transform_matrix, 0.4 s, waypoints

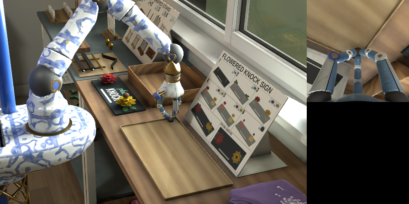R 517 -15 30, 0 0 -100, 1 100 0, 10, tips 0 -13 146, 11 6 146, -12 7 146. Base. Camera -149 -1531 930, 32 83 -46, 93 -36 2
matrix: -1.000 0.009 -0.002 0.517 0.009 1.000 -0.003 -0.015 0.002 -0.003 -1.000 0.030; gripper: 0.010; thumb: 0.000 -0.013 0.146; index: 0.011 0.006 0.146; middle: -0.012 0.007 0.146
base: 0.000 0.000 0.000

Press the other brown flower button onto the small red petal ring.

matrix: -1.000 0.019 0.001 0.515 0.019 1.000 0.001 -0.019 -0.001 0.001 -1.000 0.029; gripper: 0.006; thumb: 0.000 -0.011 0.145; index: 0.009 0.005 0.145; middle: -0.010 0.006 0.145
